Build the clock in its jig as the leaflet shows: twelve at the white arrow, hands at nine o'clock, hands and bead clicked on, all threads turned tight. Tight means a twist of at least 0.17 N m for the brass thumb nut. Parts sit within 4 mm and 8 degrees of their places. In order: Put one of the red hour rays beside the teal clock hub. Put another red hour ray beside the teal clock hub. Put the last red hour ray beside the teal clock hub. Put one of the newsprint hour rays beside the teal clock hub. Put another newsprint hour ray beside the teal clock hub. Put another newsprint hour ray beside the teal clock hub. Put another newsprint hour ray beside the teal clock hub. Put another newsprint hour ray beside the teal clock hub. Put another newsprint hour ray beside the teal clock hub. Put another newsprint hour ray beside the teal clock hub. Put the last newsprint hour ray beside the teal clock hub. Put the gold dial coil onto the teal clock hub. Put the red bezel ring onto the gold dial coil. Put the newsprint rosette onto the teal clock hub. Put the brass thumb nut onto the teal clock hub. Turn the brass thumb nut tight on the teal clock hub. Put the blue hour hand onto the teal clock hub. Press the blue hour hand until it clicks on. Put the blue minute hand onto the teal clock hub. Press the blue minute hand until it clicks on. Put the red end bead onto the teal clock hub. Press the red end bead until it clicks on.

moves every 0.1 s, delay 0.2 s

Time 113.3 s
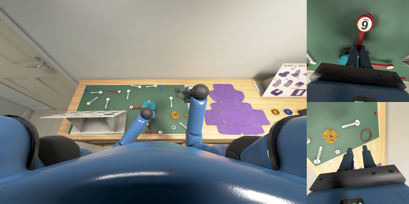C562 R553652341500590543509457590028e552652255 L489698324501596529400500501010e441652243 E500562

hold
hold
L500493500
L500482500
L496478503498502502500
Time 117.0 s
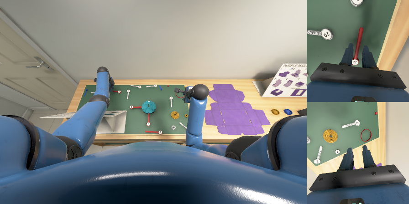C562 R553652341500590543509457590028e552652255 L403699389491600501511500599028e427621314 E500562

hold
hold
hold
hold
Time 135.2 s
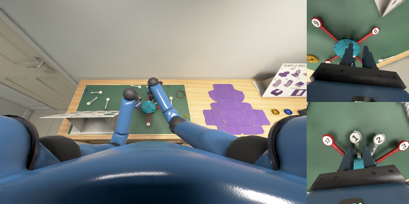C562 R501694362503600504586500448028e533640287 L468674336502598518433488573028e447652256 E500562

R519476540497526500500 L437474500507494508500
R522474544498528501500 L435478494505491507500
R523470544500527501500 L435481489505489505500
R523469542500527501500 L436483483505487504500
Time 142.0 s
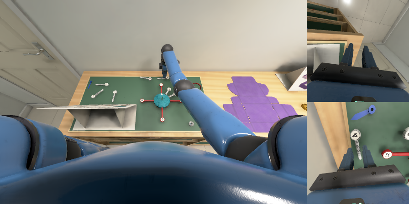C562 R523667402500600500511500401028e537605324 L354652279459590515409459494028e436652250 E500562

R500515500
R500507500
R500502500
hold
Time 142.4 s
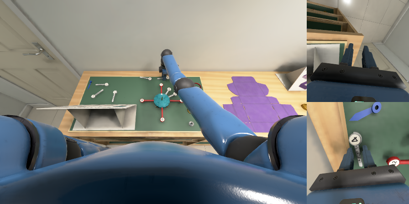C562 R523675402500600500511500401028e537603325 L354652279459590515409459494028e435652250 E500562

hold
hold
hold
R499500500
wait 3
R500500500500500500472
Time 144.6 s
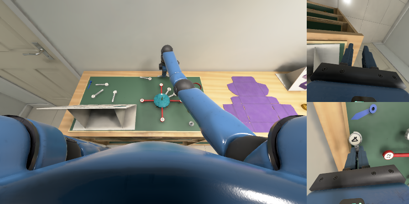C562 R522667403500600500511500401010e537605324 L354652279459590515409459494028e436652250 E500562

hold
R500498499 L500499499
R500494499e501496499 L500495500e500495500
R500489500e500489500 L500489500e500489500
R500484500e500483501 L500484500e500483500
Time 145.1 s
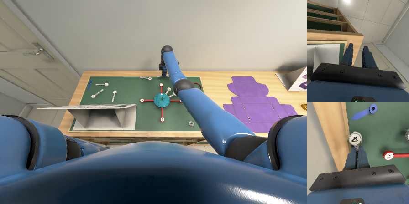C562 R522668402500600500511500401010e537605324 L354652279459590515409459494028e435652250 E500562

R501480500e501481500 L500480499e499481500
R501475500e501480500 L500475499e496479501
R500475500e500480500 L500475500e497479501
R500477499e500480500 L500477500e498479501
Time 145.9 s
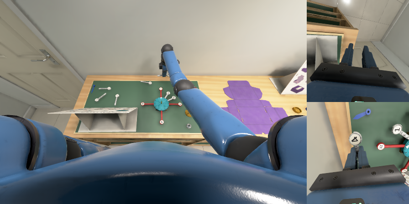C562 R523666402500600500511500401010e537605324 L354650279459590515409459494028e434651250 E500562

R500480500e500480500 L500481500e501480500
R500480500e500480500 L500480500e500480500
R500481500e500480500 L500481499e501480500
R500480500e500480500 L500480499e501480500
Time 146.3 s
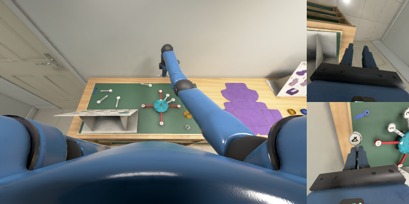C562 R522666402500600500511500401010e537604324 L354651279459590515409459494028e434650251 E500562

R500480499e500480500 L500480500e500480500
R500479499e500480500 L500479500e500480500
R500480500e500480500 L500480500e501480500
R500479500e500480500 L500479500e500480500
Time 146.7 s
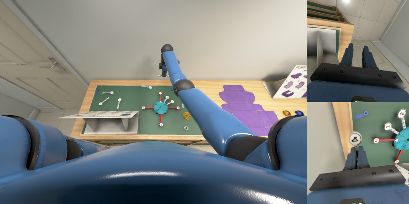C562 R522666402500600500511500401010e537604324 L354651279459590515409459494028e434650250 E500562

R500479500e500480500 L500480500e500480500
R500481500e500480500 L500481500e501480500
R500483500e500480500 L500483499e503480499
R500486500e500480500 L500486499e505481498
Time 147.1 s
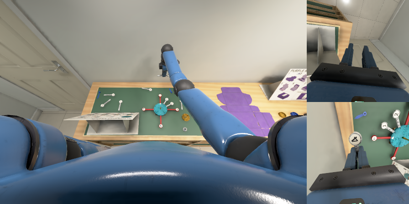C562 R522666402500600500511500401010e537605324 L354650279459590515409459494028e434651251 E500562

R500491499e500487500 L501492500e504487499
L501497500
hold
R500499501
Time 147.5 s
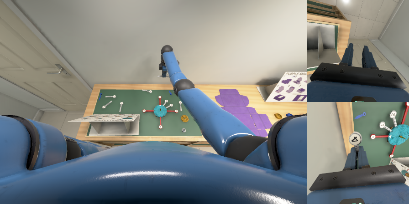C562 R522668402500600500511500401010e537605324 L354653279459590515409459494028e436652250 E500562

hold
hold
B500501500
B498503501
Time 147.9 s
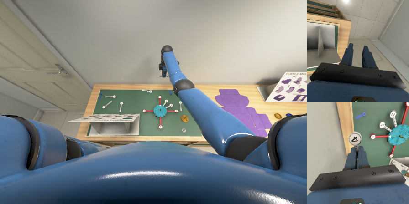C562 R522668402500600500511500401010e537605324 L354652279459590515409459494028e436652250 E500562

B496505502
B496504501
hold
hold
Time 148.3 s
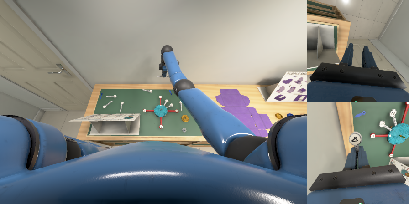C562 R522668402500600500511500401010e537605324 L354652279459590515409459494028e435652250 E500562

hold
hold
hold
hold
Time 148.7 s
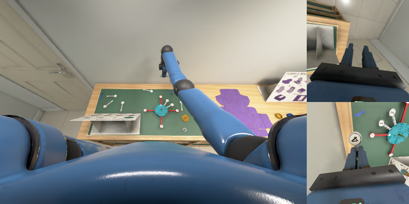C562 R522668402500600500511500401010e537605324 L354652279459590515409459494028e435652250 E500562

hold
hold
hold
R504507491499503500500
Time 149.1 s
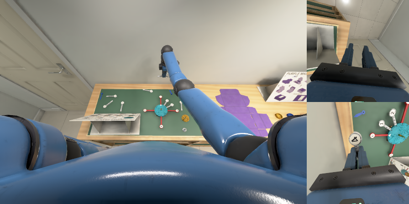C562 R523668402500600500511500401010e537605324 L354652279459590515409459494028e436652250 E500562

R508516481498506500500
R513526467497509500500
R516531456497511500500
R518534449498513499500
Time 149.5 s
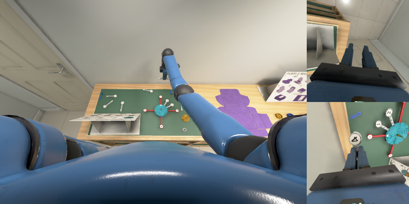C562 R524672397500600498505498400010e538611320 L354652279459590515409459494028e436652250 E500562

R519533447499513499500
R519532446500513500500
R518532446500513500500
R517531446500513500500
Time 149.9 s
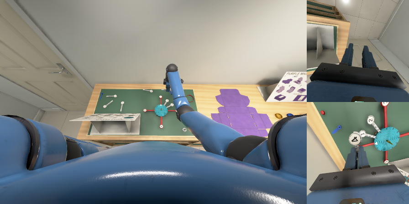C562 R533689372500600497483497402010e545637295 L354652279459590515409459494028e436652250 E500562

R517530446500513500500
R519527445500513500500
R521523445501512500500
R519520447501512499500
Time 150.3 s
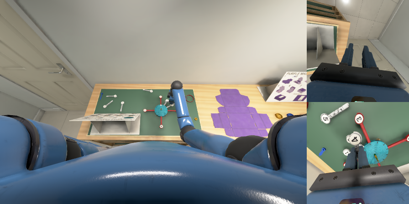C562 R540701350499600497466497406010e548647276 L354652279459590515409459494028e435652250 E500562

R515520452501511499500
R505523469501508499500
R496525487501505499500
R492523498
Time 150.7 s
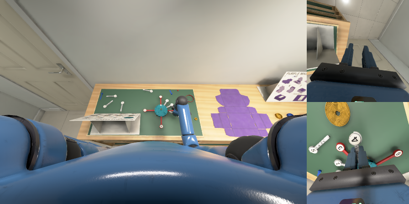C562 R547710329499600499450499413010e551652252 L354652279459590515409459494028e435652250 E500562

R492517503
R495509504
hold
hold
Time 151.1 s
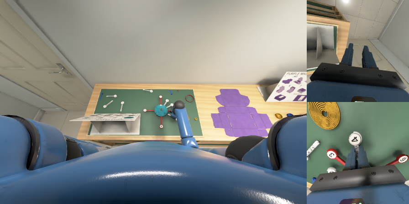C562 R544719328500600500448500415010e552652248 L354652279459590515409459494028e436652250 E500562

hold
hold
hold
hold
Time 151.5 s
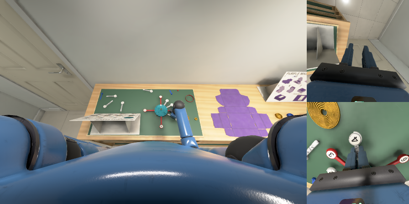C562 R543719328500600500448500415010e552652249 L354652279459590515409459494028e435652250 E500562

hold
hold
hold
R495499503
R489499506
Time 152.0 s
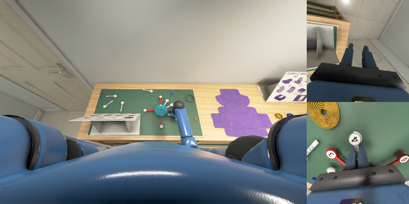C562 R544719328500600500448500415010e552652249 L354652279459590515409459494028e436652250 E500562

R486500508
R486500508
R488500507
R491499506
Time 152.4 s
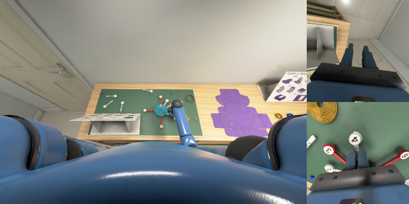C562 R540719330500600500448500415010e551652252 L354652279459590515409459494028e435652250 E500562

R495499503
hold
hold
R500500500500500500518
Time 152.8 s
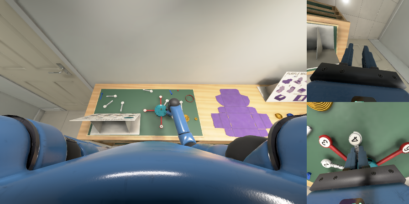C562 R536719333500600500448500415010e550652255 L354652279459590515409459494028e436652250 E500562

hold
hold
hold
hold
hold
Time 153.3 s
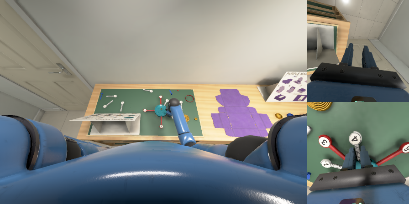C562 R536719333500600500448500415025e550652255 L354652279459590515409459494028e436652250 E500562

R500498500
R500488500
R501478501500501500500
R507476505500506500500
R514481512500514500500
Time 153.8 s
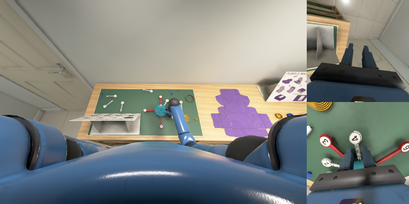C562 R536717333500600500448500415028e550652254 L354652279459590515409459494028e436652250 E500562

R525493523500524500500
R535503531500532499500
R539503534500535499500
R539499534500535500500
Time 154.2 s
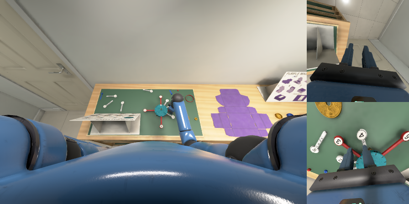C562 R542709338500600500431500428028e551651259 L354652279459590515409459494028e436652250 E500562

R539494533501534500500
R536491530501533500500
R528499522501526500500
R519509515500517500500
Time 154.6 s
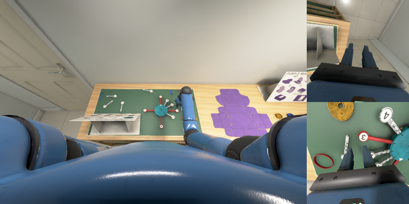C562 R559709353500600500404500473028e554648273 L354652279459590515409459494028e435652250 E500562

R510515508500509499500
R503516503
R499511500
hold
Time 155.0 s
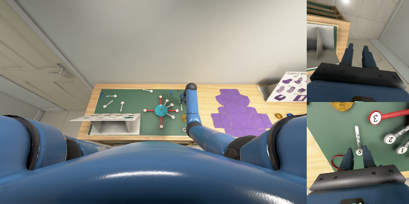C562 R569712360500600500400500501028e557645281 L354652279459590515409459494028e435652250 E500562

hold
hold
R499510499500502501500
R498521498500505501500
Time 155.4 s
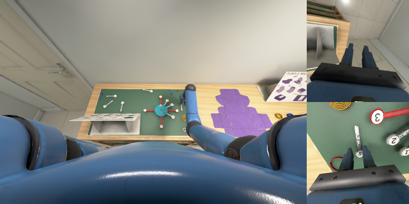C562 R569715360501600500400501502028e557644282 L354652279459590515409459494028e436652250 E500562

R498523498
R499519500
R500511500
R500503500
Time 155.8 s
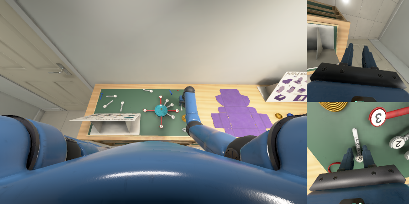C562 R568723359500600500400500506028e557644283 L354652279459590515409459494028e435652250 E500562

hold
hold
R500500500500501500472
R500500500
hold
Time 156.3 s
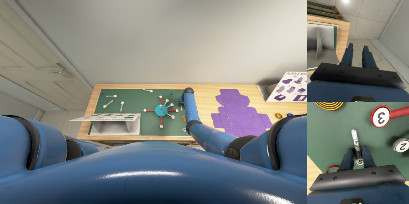C562 R568725360500600500400500506028e557644284 L354652279459590515409459494028e436652250 E500562

hold
hold
hold
hold
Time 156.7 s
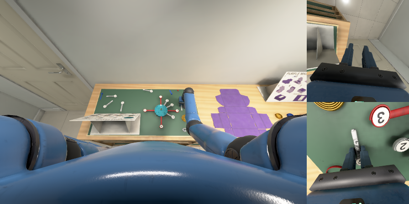C562 R568725360500600500400500507011e557644284 L354652279459590515409459494028e436652250 E500562

hold
R500493500 L498503505500501499500
R500482500 L494507514499503497500
R497475496500507500500 L490513528497506494500
R491475490500518500500 L487520542496510491500
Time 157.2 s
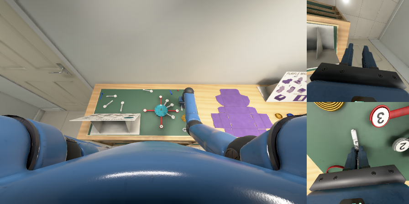C562 R568724360500600500400500507010e557644283 L354653280459590515409460494028e435652250 E500562

R485482484500530500500 L489525552495512490500
R482491479499539500500 L496526556494513489500
R480496475499544500500 L506527557493513490500
R481497472500545501500 L515529555493513491500
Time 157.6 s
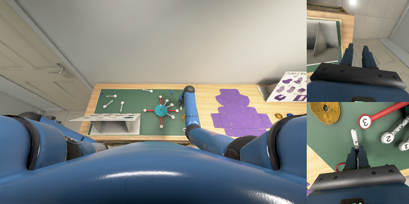C562 R564714356500600501405500532010e555647276 L349661297472595514405471509028e425649257 E500562

R481497470500544501500 L522531552494513492500
R481496469499544500500 L527532549494513492500
R481497470499543499500 L530534546494513493500
R481499471499543499500 L531534545495513494500
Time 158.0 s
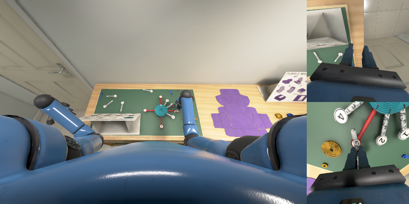C562 R556712344500600500445500584010e553650264 L355674320488599506405487530028e419646268 E500562

R481501473500543499500 L533533545496513495500
R481502474500542499500 L534532546496513497500
R482500473500542500500 L535531546497513499500
R483497471500542500500 L536530545499514500500
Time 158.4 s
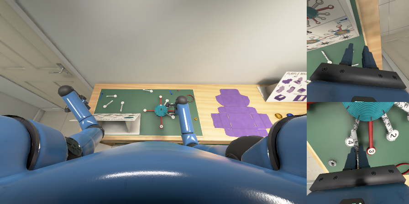C562 R547711331501600499508501600010e552652252 L369689341498600499412499548028e419642279 E500562

R483496471501541500500 L533532539500513501500
R483497473501539500500 L527535531501510501500
R485503481501533501500 L517532520501506501500
R487513494501522501500 L507525509501503501500
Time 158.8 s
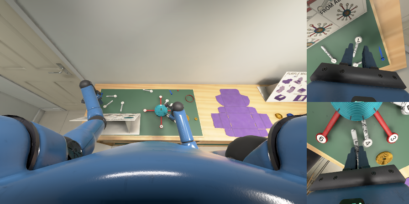C562 R539711319502600499565500576010e553652241 L384703359498600495424501565028e421637291 E500562

R490519503500512501500 L501516502
R492518508 L500507500
R495513507
hold
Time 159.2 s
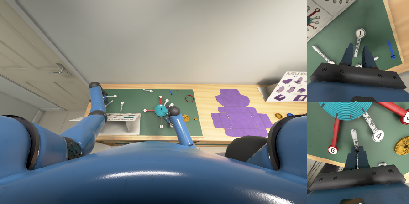C562 R533715315501600500588500548010e554652238 L389714365496600496428500569028e422634297 E500562

hold
hold
hold
R497500505 L499511500
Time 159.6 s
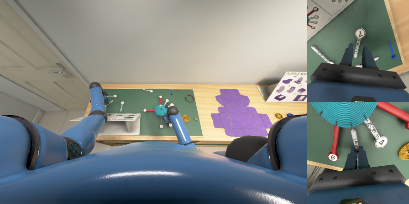C562 R532719317500600500588500548010e553652240 L389715365496600496428500569028e422634296 E500562

R494500511 L498522500
R492500514500501499500 L498524500
R492500514 L499520501501500500500
R493500512500500500500 L500511501
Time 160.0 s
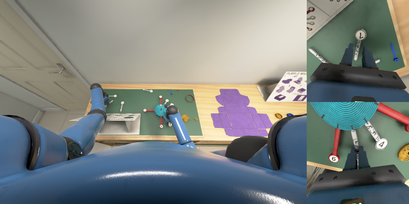C562 R530719320500600500588500548010e552652245 L388721365496600496428500569028e420631300 E500562

R495499510
R497499505 L500499500
R499500501
hold
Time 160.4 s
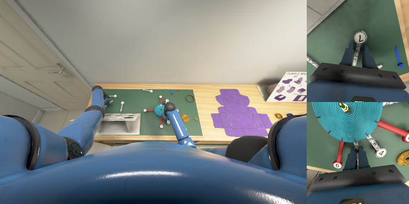C562 R528719324501600500588499547010e551652249 L388725364496600497428500569028e420630301 E500562

hold
R500500500500500500518 L500500500500500500472
hold
hold
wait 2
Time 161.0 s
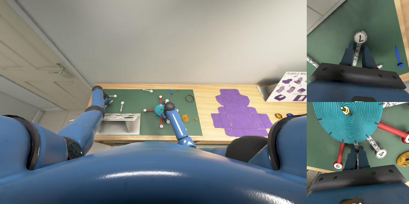C562 R527719325501600500588499547010e551652249 L388725365496600497428500569028e420630301 E500562

hold
R500494500 L500494500
R500484500 L500483500
R504475501500501500500 L509475499499500500500
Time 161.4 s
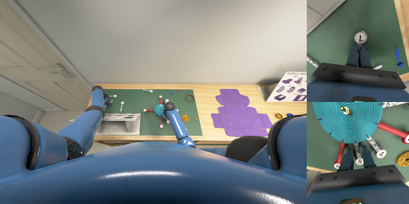C562 R527719325501600500588499547028e551652249 L388725365496600497428500569010e420630301 E500562

R510471502500503500500 L524472498497499500500
R519474506500506500500 L540474498495498501500
R529481510500510500500 L554478499493498501500
R533486512499511500500 L561482499493498502500
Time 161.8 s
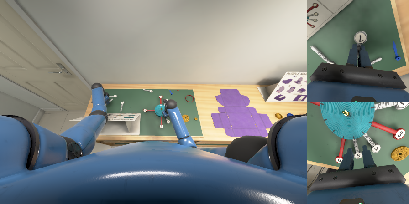C562 R529709326501600500589499546028e551652249 L393715364496600495427500569010e424635296 E500562

R530487512499511500500 L562484498494497503500
R528484511500510500500 L561484497496496502500
R528479510501510500500 L561482497498496501500
R525484508501509500500 L560479497500497501500
